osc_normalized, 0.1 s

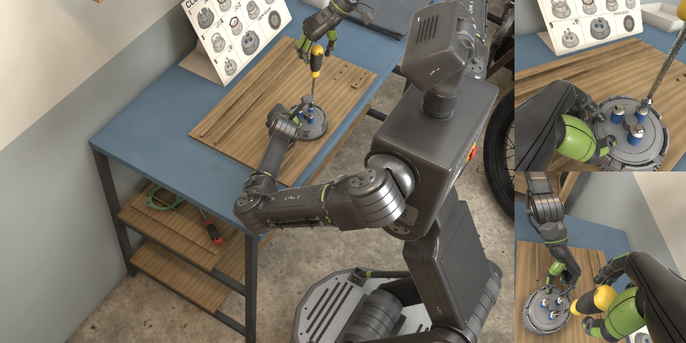R 424 -244 275, 1 -1 -100, 58 81 0, 48, tips 15 15 124, 23 79 126, 7 78 125, -10 40 66, -22 39 59. L 442 -182 57, -21 -61 -76, -94 33 0, 11, tips 18 -28 124, 17 -64 125, 7 -44 73, -10 -41 65, -21 -39 59. Base. Camera -167 980 1434, 34 -53 -78, -84 -55 1

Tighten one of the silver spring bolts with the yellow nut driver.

[-0.003, 0.000, 0.000, -0.002, 0.008, 0.282, -0.01, 0.000, 0.000, 0.000, 0.000, 0.000, 0.000, 0.000, 0.000, 0.000, 0.000, 0.000, 0.000, 0.000, 0.000, 0.000, 0.000, 0.000, 0.000, 0.000, 0.000, 0.000, 0.73, 0.000, 0.000, 0.000, 0.000, 0.000, 0.000, 0.000, 0.000, 0.000, 0.000, 0.000, 0.000, 0.000, 0.000, 0.000, 0.000, 0.000, 0.000]
